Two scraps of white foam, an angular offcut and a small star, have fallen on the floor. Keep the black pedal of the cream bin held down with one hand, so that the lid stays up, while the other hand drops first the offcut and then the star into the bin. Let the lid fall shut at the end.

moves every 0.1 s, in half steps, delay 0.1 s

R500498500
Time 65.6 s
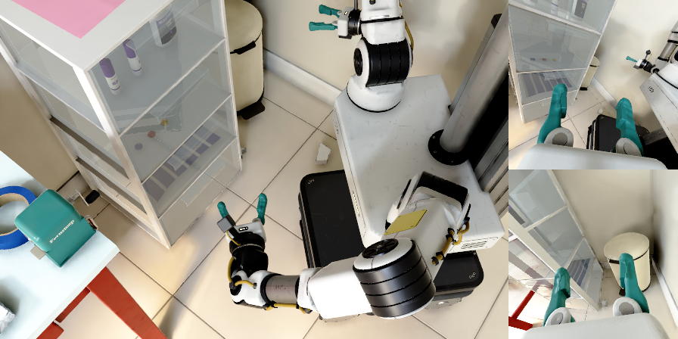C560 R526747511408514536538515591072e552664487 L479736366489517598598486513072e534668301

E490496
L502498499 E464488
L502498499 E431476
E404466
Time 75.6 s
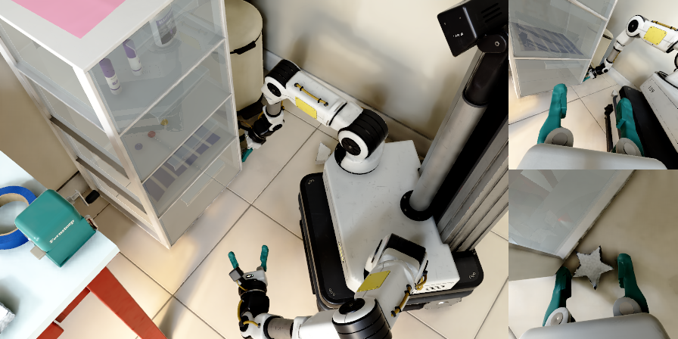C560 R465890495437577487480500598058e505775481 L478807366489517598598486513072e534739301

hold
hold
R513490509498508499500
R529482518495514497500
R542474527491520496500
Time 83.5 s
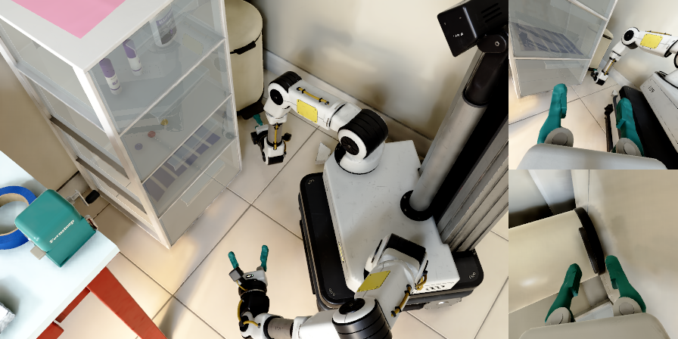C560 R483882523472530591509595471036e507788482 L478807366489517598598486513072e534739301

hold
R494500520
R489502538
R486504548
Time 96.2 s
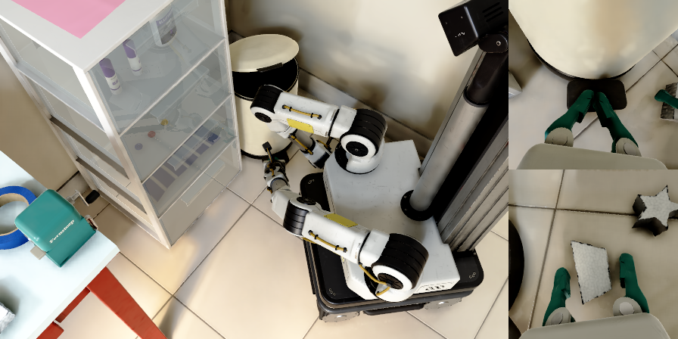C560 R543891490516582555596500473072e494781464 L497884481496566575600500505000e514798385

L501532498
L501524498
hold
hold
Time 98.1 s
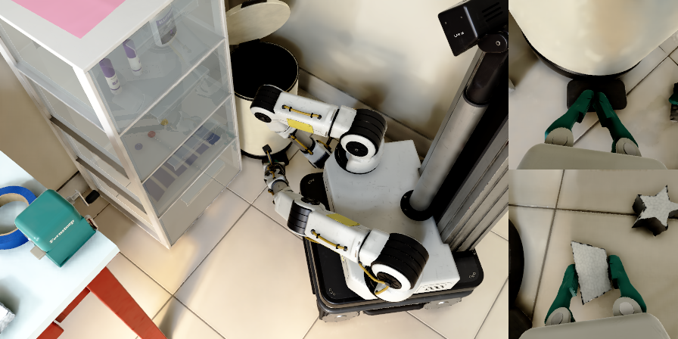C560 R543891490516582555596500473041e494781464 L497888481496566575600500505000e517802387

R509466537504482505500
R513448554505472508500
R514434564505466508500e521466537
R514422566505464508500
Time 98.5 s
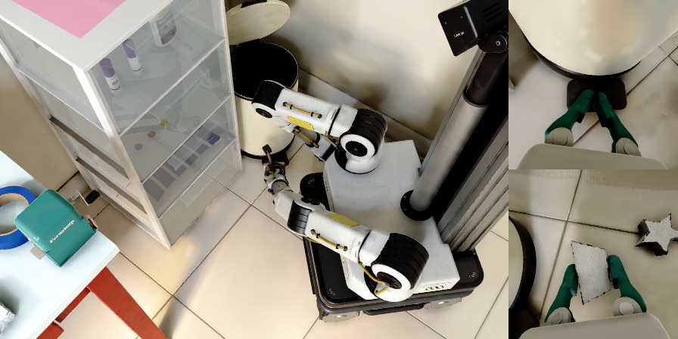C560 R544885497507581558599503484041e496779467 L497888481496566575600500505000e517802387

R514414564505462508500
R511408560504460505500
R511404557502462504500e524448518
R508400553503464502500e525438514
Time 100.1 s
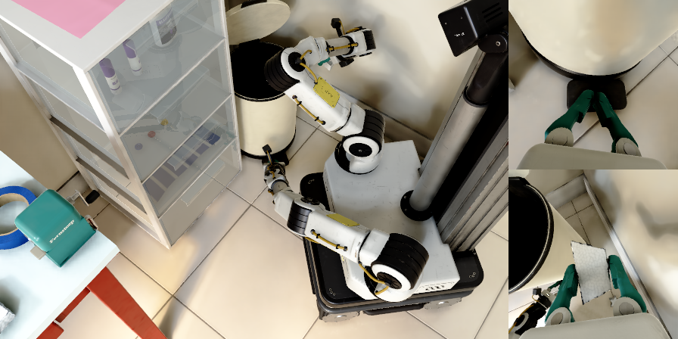C560 R536801528457578546574501567041e504737450 L497888481496566575600500505000e517802387

R404446479507488500500
R395472470506490502500e474526407
R390494467503492502500
R391514465502494504500
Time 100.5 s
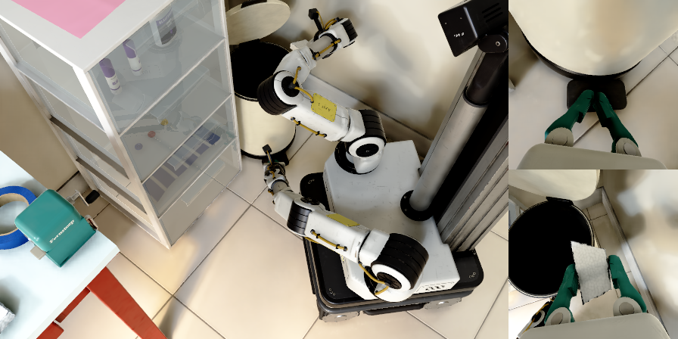C560 R520792524455577546569498572041e500739436 L497888481496566575600500505000e517802387

R394530465502494504500
R403542466501494503500
R414546468498494503500
R433542475498494503500
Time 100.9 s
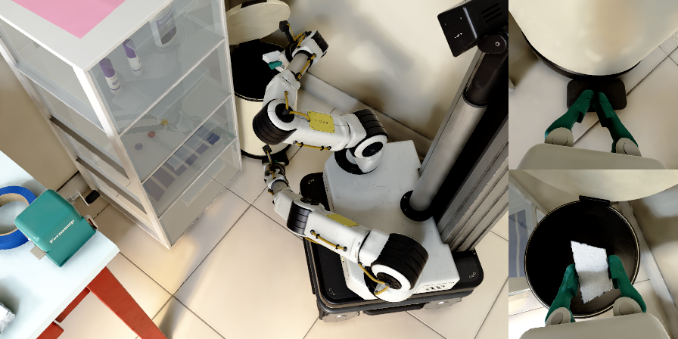C560 R499798517453576545567498575041e497746421 L497888481496566575600500505000e517802387

R452532483
R473518490
R489504495
hold
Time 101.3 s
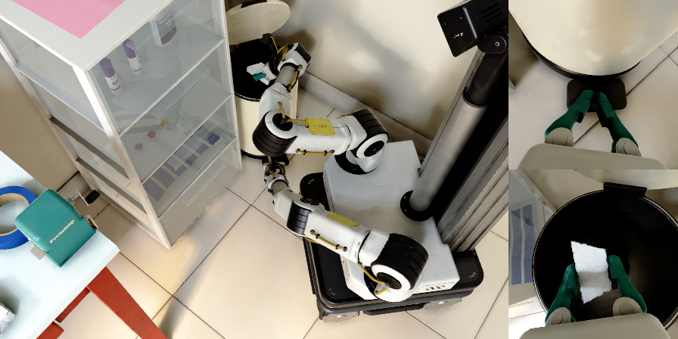C560 R488805513451576543565500576041e497749416 L497888481496566575600500505000e517802386

hold
hold
R500500500499498502530
hold
R500498500500500500500
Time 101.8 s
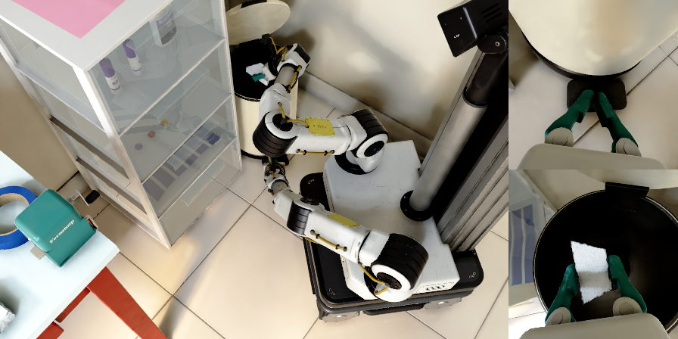C560 R488805513450576542564500577041e497749417 L497888481496566575600500505000e517802387

hold
hold
hold
hold
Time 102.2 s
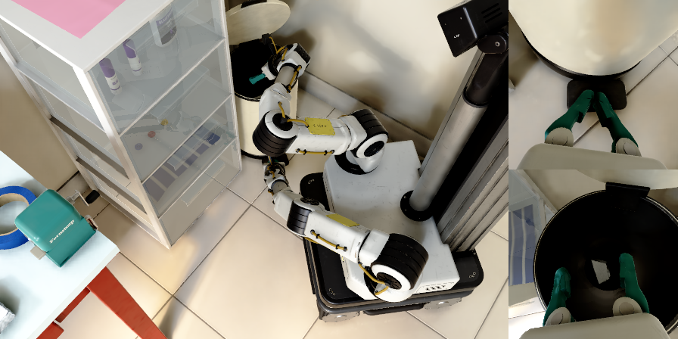C560 R488805513450576542564500577071e497749417 L497888481496566575600500505000e517802387

hold
R523486501499498502500
R547474504496498502500
R574468507493496503500
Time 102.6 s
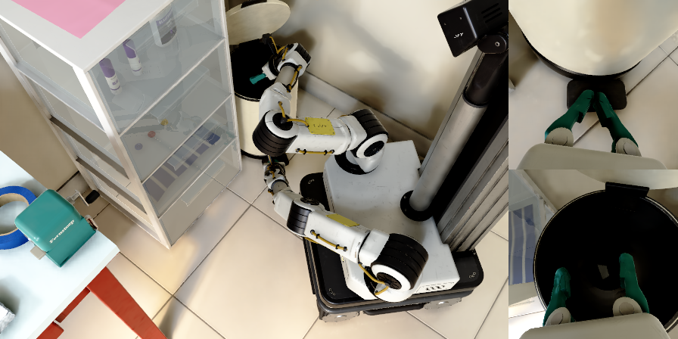C560 R491803514449576541564501577071e497747419 L497888481496566575600500505000e517802387

R592470509492494505500
R603480510491494503500
R608492510489496502500
R609510509489498502500e517472599
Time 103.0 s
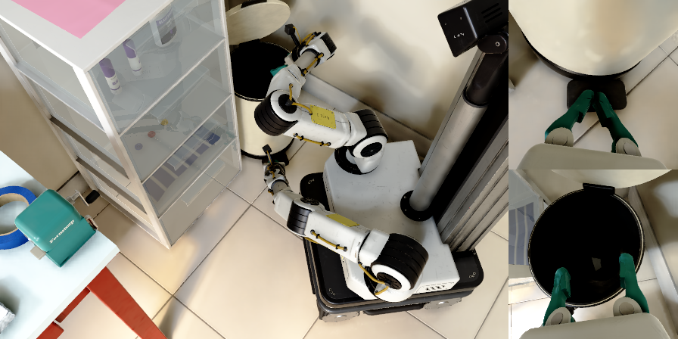C560 R507798515446576536561506579071e499741429 L497888481496566575600500505000e517802387

R607526507489498502500e523480608
R603544503492498502500
R597556498493500500500
R587568494496504500500
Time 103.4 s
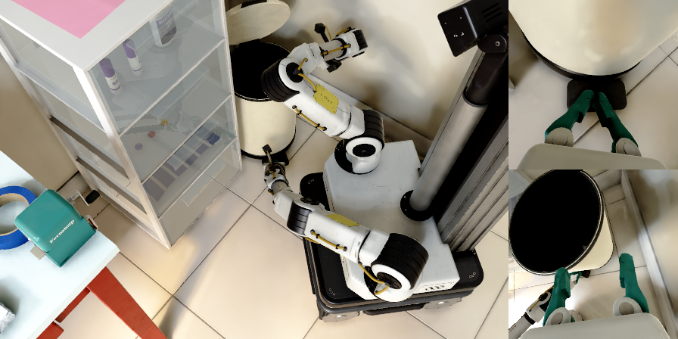C560 R528803517444577530560513579071e504736450 L497888481496566575600500505000e517802387

R578574493497506498500
R573584490498508499500
R566586486499508497500e532544587
R560592481500512496500e529556581
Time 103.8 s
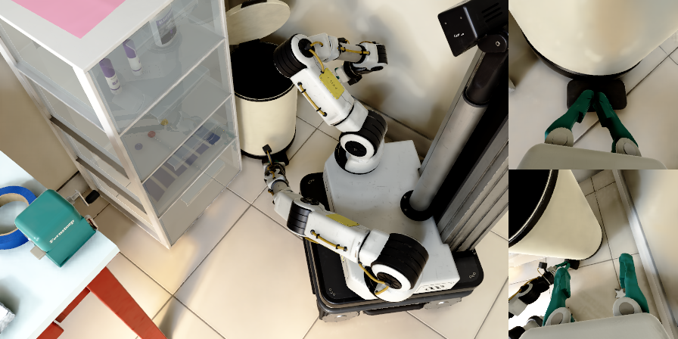C560 R545819515445578530562515577071e512739470 L497888481496566575600500505000e517802386

R554594480500514496500
R547596478503516495500
R544598476504518493500
R539598473503522492500
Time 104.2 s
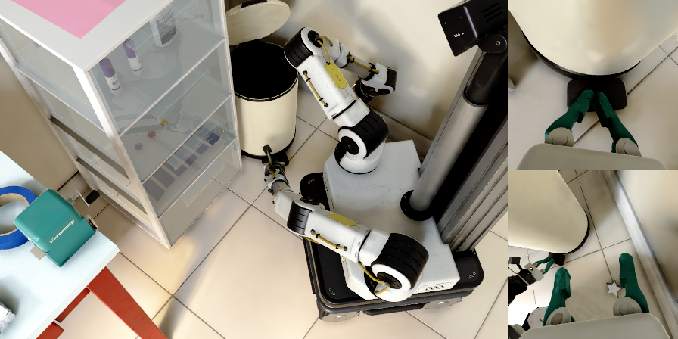C560 R556839512449578535569513571071e519751486 L497888481496566575600500505000e517802387

R536600471503524492500
R532600469503528492500
R529598466502530489500
R525596466502530489500
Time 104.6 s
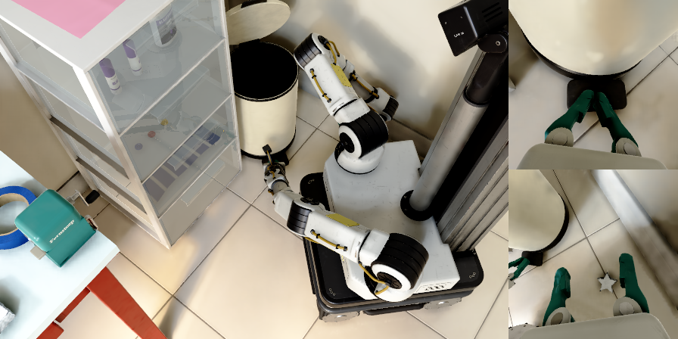C560 R563860506459580545580508559071e527767496 L497888481496566575600500505000e517802386

R522588466502530489500
R517570473502526489500e508560503
R511550479501520491500e487552491
R505526489500512496500
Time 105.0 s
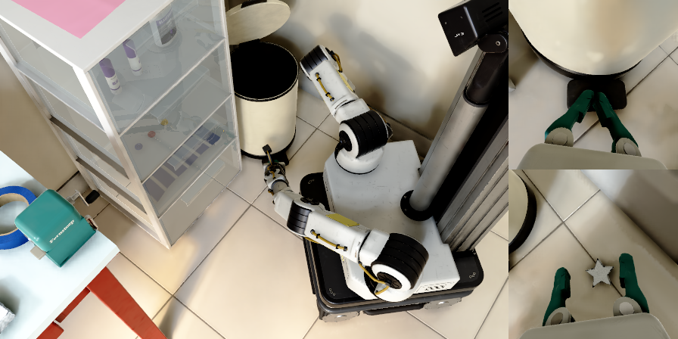C560 R568878499474581553591502541071e531781498 L497888481496566575600500505000e516802386

hold
hold
hold
hold
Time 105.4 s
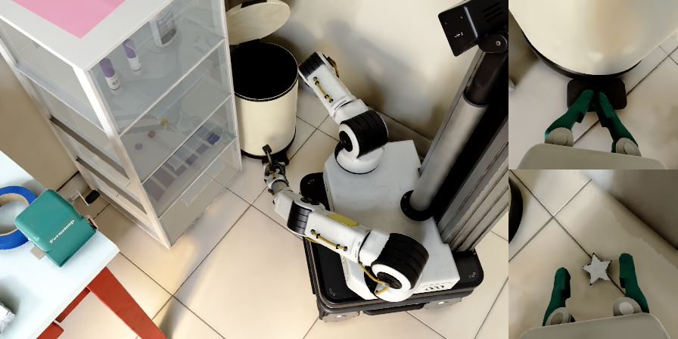C560 R568882498479581554593500537071e529785497 L497888481496566575600500505000e517802387

R498510506
R496524509
R496532509
R496532507
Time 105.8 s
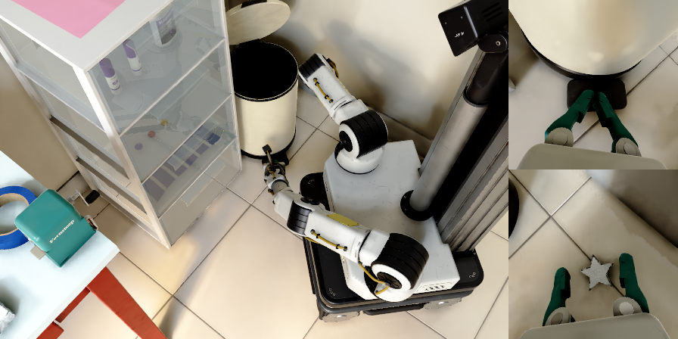C560 R568885499479581554593500537071e529787497 L497888481496566575600500505000e517802387

R496528507
R498524506
R498514503
hold
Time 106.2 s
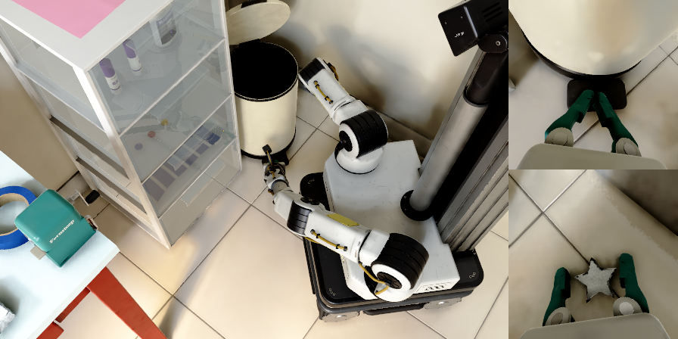C560 R567891501479581554593500537071e530791497 L497888481496566575600500505000e517802387

hold
hold
R500500500500500500485
hold
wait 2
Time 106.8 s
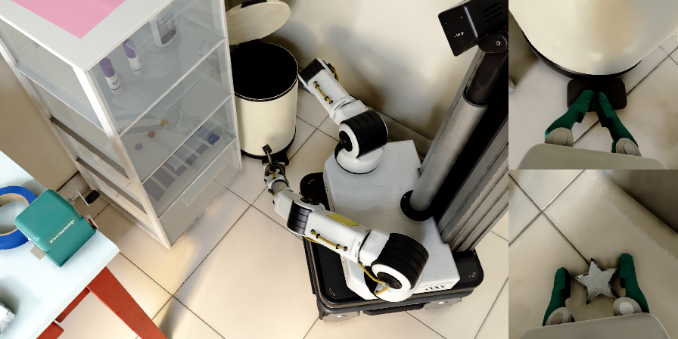C560 R567891501479581554593500537070e530792497 L497888481496566575600500505000e517802387

hold
hold
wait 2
R498472506499494502500e502480504
R495444516500486504500
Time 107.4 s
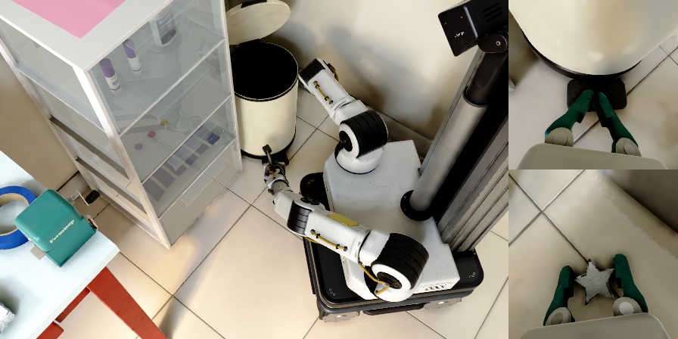C560 R567891501478581554593500537057e530790497 L497888481496566575600500505000e517802386

R489418524500478507500
R485406526502474508500
R482396529502472508500e476428489
R480392530500474507500e475420486
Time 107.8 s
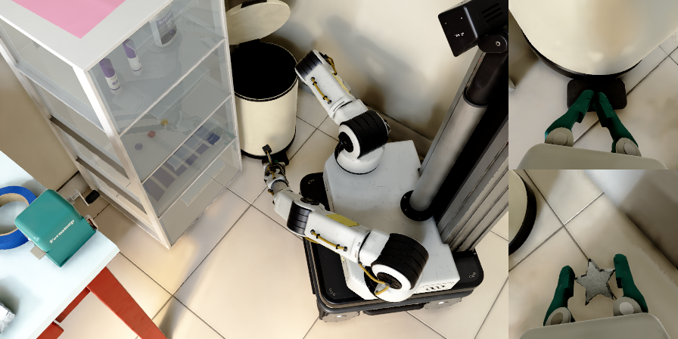C560 R565876505468580550587504549057e526781497 L497888481496566575600500505000e517802386

R479390529498476506500
R475390527500476504500
R472392525500478504500
R470392524498480503500
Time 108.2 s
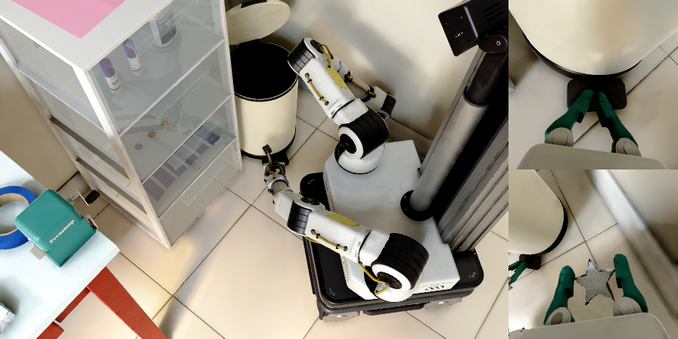C560 R561854510457579544577507563057e520765492 L497888481496566575600500505000e517802387

R467394522499482502500
R463394521499484502500
R456394519500486500500
R453396517500488500500
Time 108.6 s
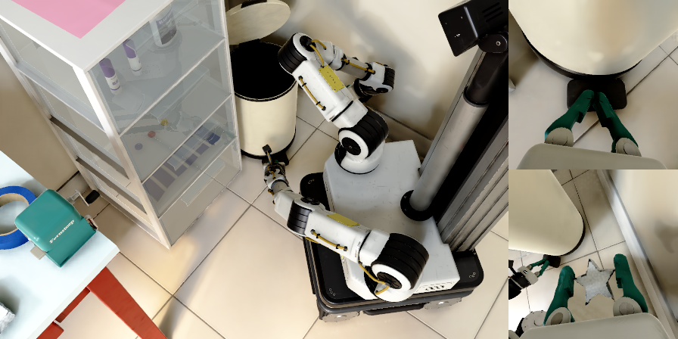C560 R554832515452579537569508572057e513751481 L497888481496566575600500505000e517802387

R445398515502490501500
R441404514502492501500
R431408510503496499500e466480409
R424414508504498500500e464492405
